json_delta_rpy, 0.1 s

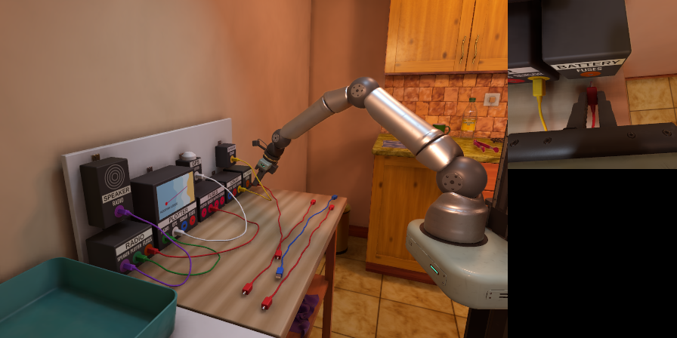R 602 -464 40, 46 -19 -87, -38 -92 0, 14. Base. Camera 569 856 454, 3 -96 -26, -100 -3 -1

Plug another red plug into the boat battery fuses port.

{"arm": {"position": {"x": 3.8, "y": -0.9, "z": -0.4}, "grip": 0.00}}
